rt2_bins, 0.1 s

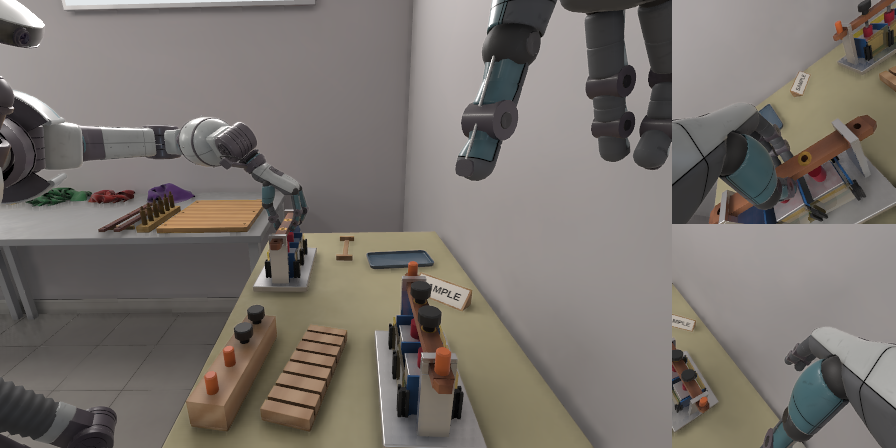R 680 -612 430, 0 0 -100, 100 0 0, 119, tips 21 -14 152, 30 130 154, 6 130 155. L 659 140 145, 3 0 -100, -90 43 -3, 21, tips 22 -37 153, 33 -78 154, 9 -78 154. Base. Camera 446 -784 461, 35 88 -32, 93 -37 -2

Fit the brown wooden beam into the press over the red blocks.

0 128 128 128 128 128 128 0 128 128 128 128 128 128 128 128 128 128 128 128 128 128 128 203 128 129 128 128 126 128 128 126 128 128 128 128
